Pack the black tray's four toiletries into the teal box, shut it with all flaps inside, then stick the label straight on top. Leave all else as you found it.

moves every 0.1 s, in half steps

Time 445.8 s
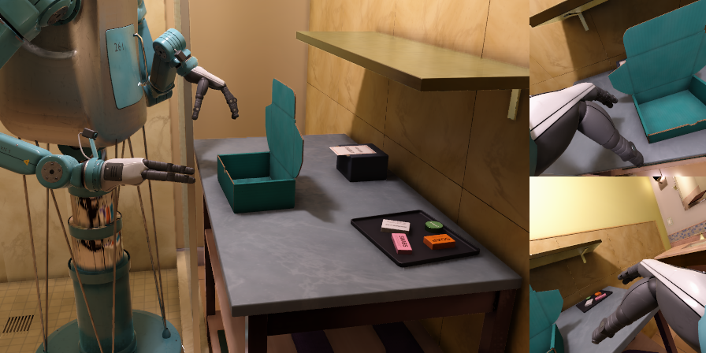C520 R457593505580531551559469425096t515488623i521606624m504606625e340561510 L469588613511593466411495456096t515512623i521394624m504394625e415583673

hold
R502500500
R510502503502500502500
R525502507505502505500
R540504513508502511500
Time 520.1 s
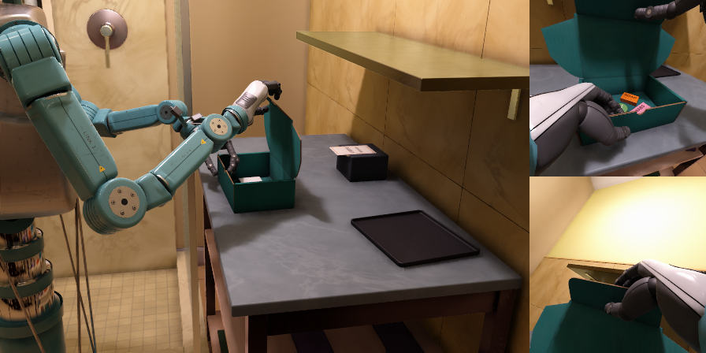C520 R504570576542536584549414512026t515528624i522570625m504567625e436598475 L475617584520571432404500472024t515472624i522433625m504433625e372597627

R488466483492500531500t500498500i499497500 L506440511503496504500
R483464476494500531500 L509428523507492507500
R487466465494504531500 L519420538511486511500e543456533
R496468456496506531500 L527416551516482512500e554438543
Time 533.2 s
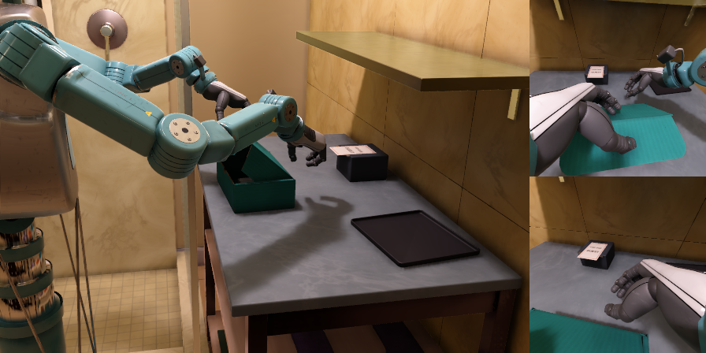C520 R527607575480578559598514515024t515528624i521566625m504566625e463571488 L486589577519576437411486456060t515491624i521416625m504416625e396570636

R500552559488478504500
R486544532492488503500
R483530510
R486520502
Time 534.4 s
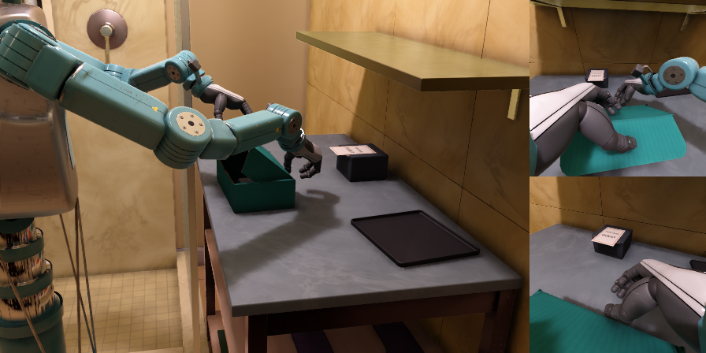C520 R523617582472580552595518524024t515528624i521566625m504566625e463572498 L486590577526575439410495456059t516491625i521417625m504417625e394572637

R498500498500498500500 L500524498508498469500
L504528499508500469500
L506532501508500471500
R500502500t500499501 L510532503505500479500t499497500
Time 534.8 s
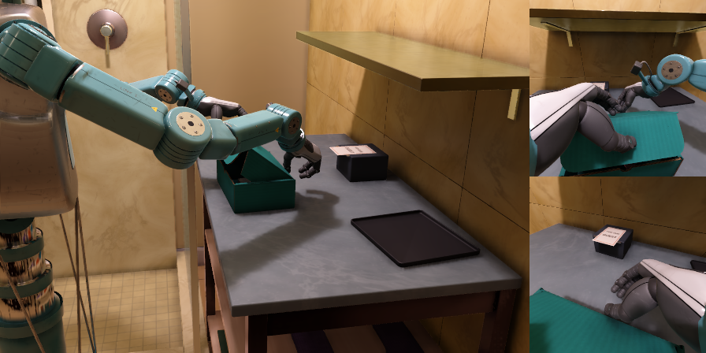C520 R523617582471580552595518525023t515528624i521566625m504566625e463572498 L487595577542571443412516456055t516490624i521421625m504418625e388580637

L514532502504500485500t499499500i500499500m500499500
L515526504t499500500i500498500
L512518502t499500500
Rt499499500 L508510501i500496500m500498500
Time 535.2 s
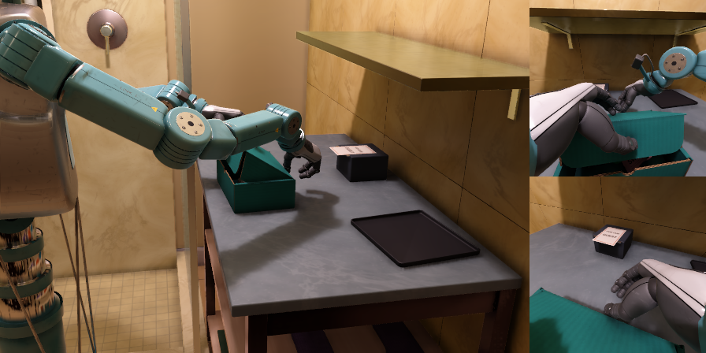C520 R523617582471580552595518525024t515528625i521566625m504566625e463572498 L489599578544570444412520456060t517493624i521419625m504417625e386583635

Lt498498500
Rt499498500 Lt498497500
Lt498496500
L504504499501498496500t497495500
L506508501501498492500
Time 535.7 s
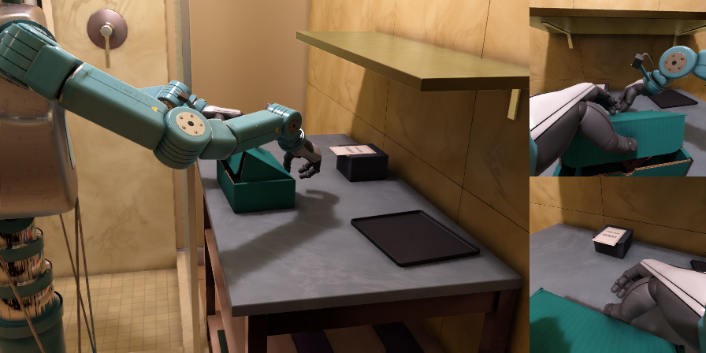C520 R523617582471580552595518525024t515528625i521566625m504566625e463572498 L489599578545570444413521456062t516493624i521416625m504416625e386584635

L506514501502500488500
Rt499498500 L500522498506500481500t497494501
L490526497508498473500
L483528494508498473500t497493500
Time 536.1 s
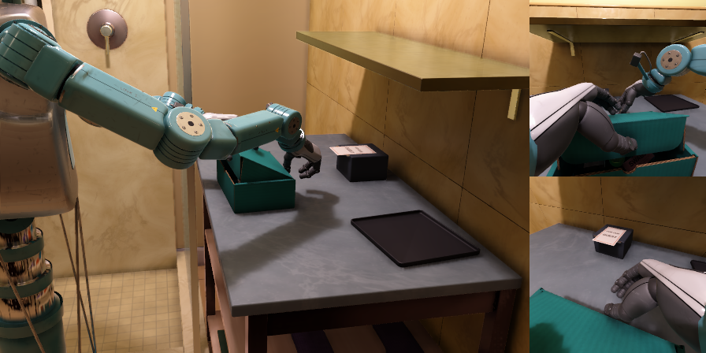C520 R523617582471580552595518525024t515528624i521566625m504566625e463572498 L488603578554565446416533457062t516492625i521416625m504416625e381590632

L485526494507500479500t497494500e463538477
L489518495501500494500e483514494
Rt499497500 L494512499497498508500
L498506500495498521500
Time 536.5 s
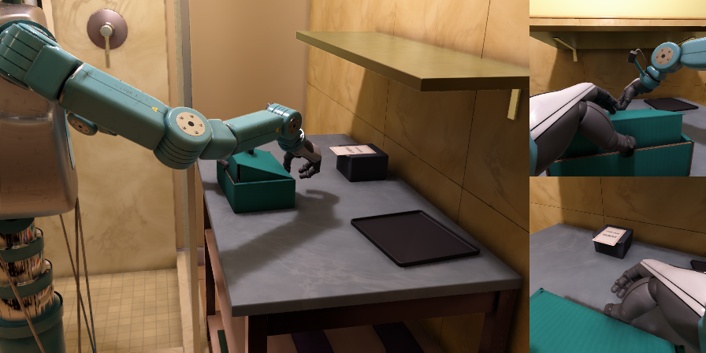C520 R523617582471580552595518525024t515528624i521566625m504566625e463572498 L485606577557563447418538457060t515489625i521416625m504414625e376593630

L500506502492500531500
Rt499497500 L502508502491500536500t499496500
L502512502491500538500m498505500
L502518502491500538500t501498499
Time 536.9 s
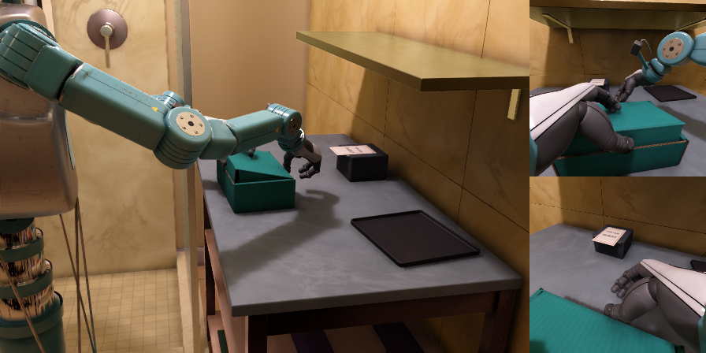C520 R523617582471580552595518525024t515528624i521566625m504566625e463572498 L485606577542571443412517456060t512489625i521416625m506413625e383586634

L504518501491500538500t502498499m497505500
L502520502492500533500t503498500m497505501e531468504
L502518500493500525500t503500500m497506501
Lt502502500
